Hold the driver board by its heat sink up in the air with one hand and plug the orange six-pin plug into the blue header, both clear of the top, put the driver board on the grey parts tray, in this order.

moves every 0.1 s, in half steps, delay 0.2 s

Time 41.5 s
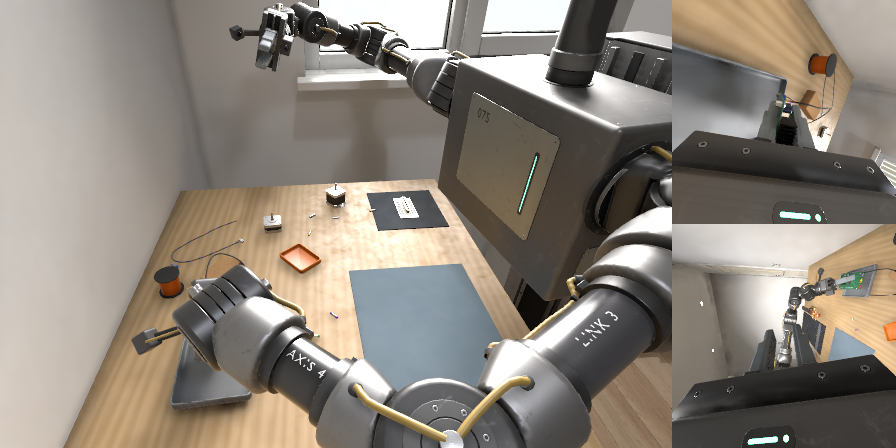C535 R465545453495511401472595512024e530558548 L444631363463569562489431571017e519580282

L502516500
hold
hold
hold
L500500500500500500529
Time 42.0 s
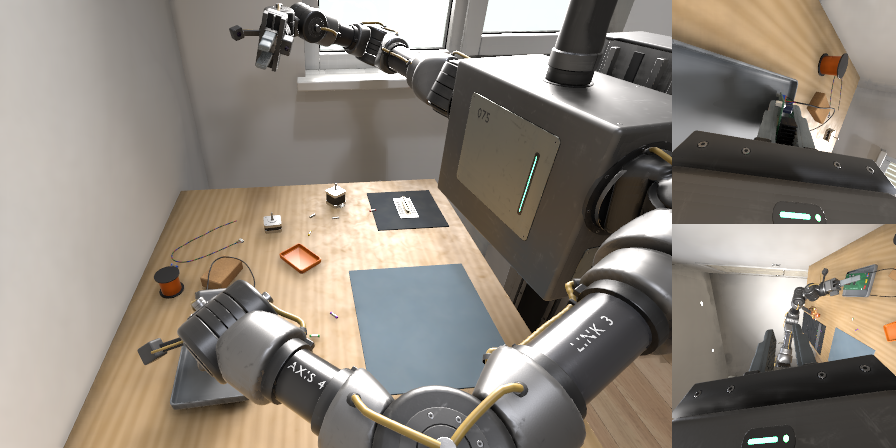C535 R465545452495511401472595512024e530558548 L445636363463570561490431572017e520583283

hold
hold
hold
hold
hold
hold
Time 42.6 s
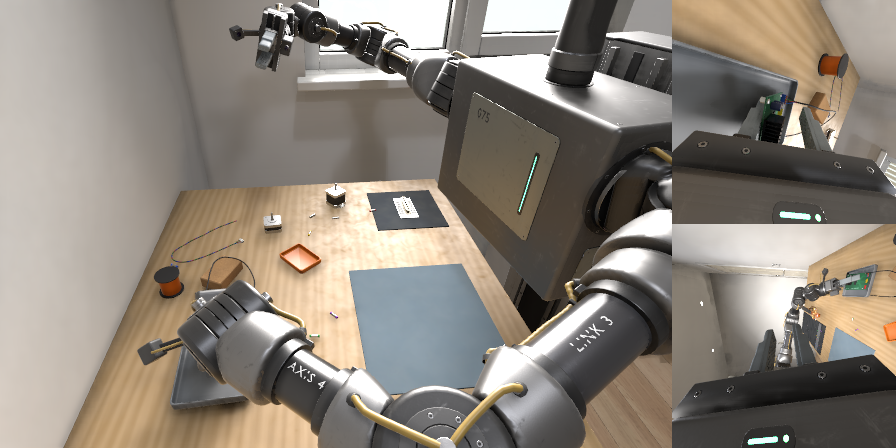C535 R465545452495511401472595512024e530558548 L445636363463570561489431572046e520583283

hold
L501500489
L503500477
L504500468
L505500464
L507500461
L507500461
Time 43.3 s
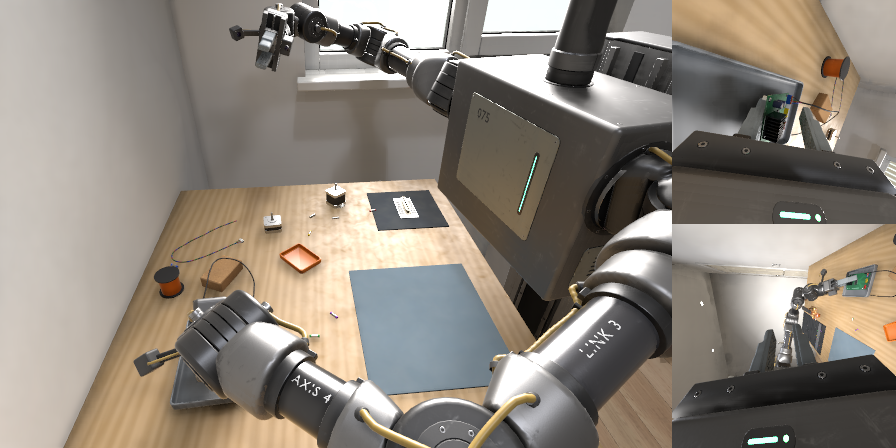C535 R465545452495511401472595512024e530558548 L445636357463570561489431572046e521583280

L507500461e519490475
L507496461
L510482467
L513466470
L517444469
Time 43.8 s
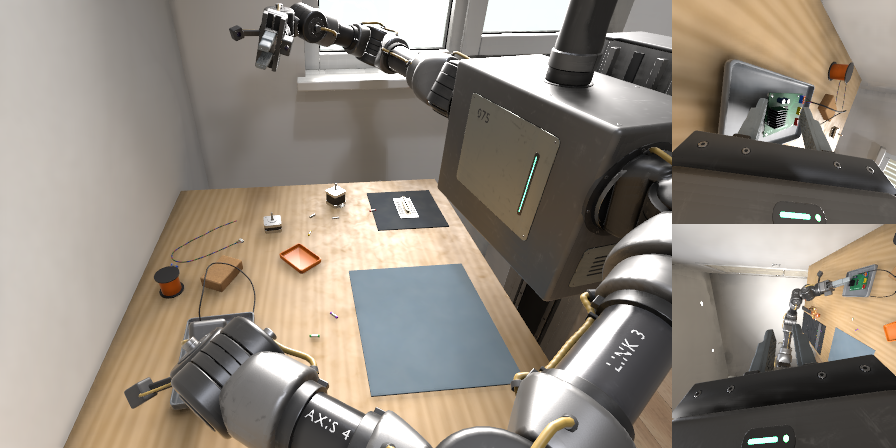C535 R465545452495511401472595512024e530558548 L447635347463570561489431572046e526582274

L521428466
L519430469
L515444476
L507470488
L501490498
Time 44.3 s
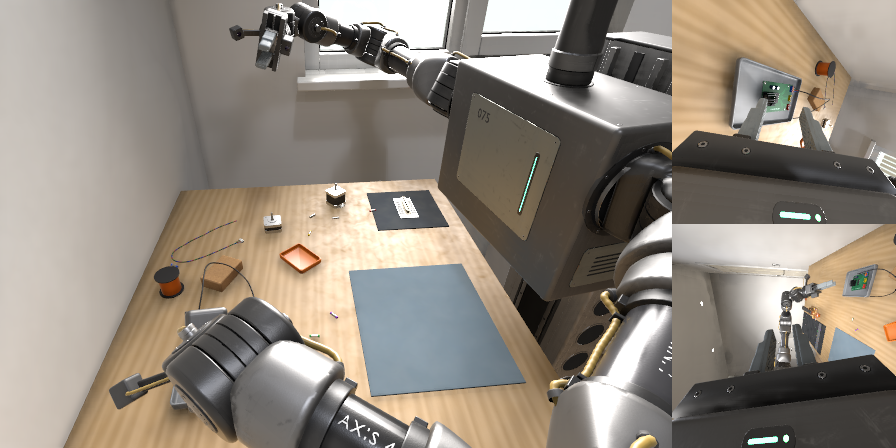C535 R465545452495511401472595512024e530558548 L452619338463570561490431572046e531574266

L500500500
hold
hold
hold
hold
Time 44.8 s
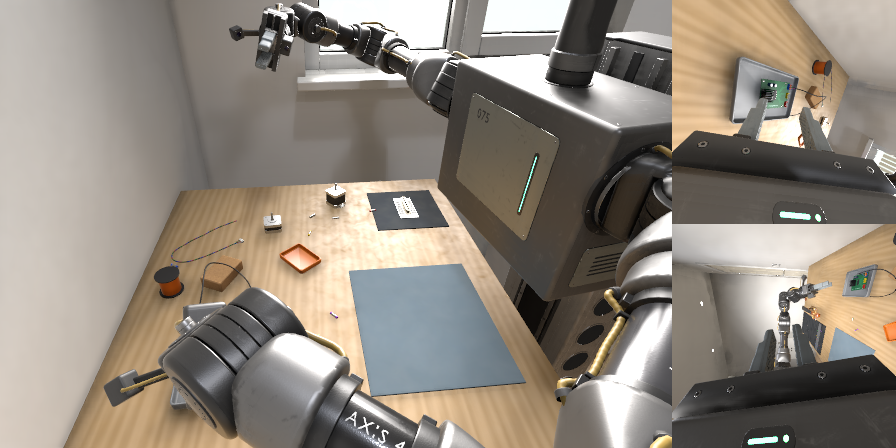C535 R465545452495511401472595512024e530558548 L452617338463570561490431572046e532571265

hold
hold
hold
hold
hold
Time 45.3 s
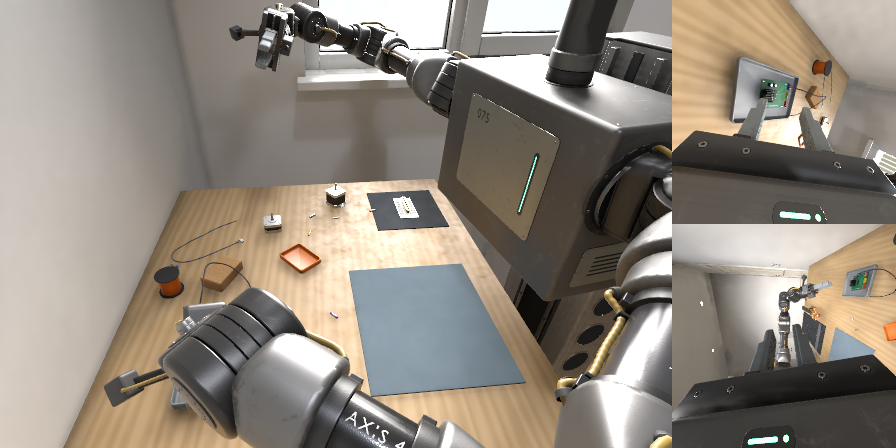C535 R465545452495511401472595512024e530558548 L452617338463570561490431572046e532572265

done
